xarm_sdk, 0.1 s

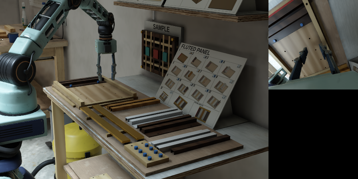R 532 331 950, 0 0 -100, 98 -21 0, 52. Base. Camera -220 -1288 1418, 47 83 -29, 87 -49 0
arm.set_servo_cartesian([532.0, 330.6, 949.8, 179.8, 0.1, 77.7])
arm.set_gripper_position(319)
base.move(0.0, 0.0, 0.0)

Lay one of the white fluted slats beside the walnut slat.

arm.set_servo_cartesian([531.5, 282.7, 949.8, 179.8, 0.1, 68.7])
arm.set_gripper_position(419)
